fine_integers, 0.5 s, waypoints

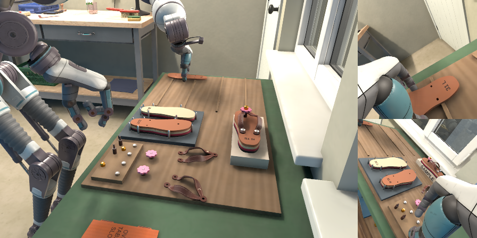R 533 -368 136, -1 0 -100, 85 53 0, 12, tips 22 35 153, 23 81 155, 8 55 93. L 618 320 32, 1 0 -100, 9 -100 0, 36, tips 22 -21 153, 21 -100 155, 9 -54 84. Base. Camera 880 -910 464, -21 86 -47, 97 23 0
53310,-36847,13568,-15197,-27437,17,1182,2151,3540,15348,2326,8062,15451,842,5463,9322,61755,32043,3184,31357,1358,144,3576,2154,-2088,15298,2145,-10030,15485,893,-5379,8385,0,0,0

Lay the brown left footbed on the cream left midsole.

53339,-36818,13618,-15197,-27435,18,1202,2150,3526,15319,2265,8198,15478,880,5441,9315,61915,30518,6853,31307,-548,156,2135,2177,-2555,15241,2230,-9379,15473,892,-5377,8240,63,-30,1
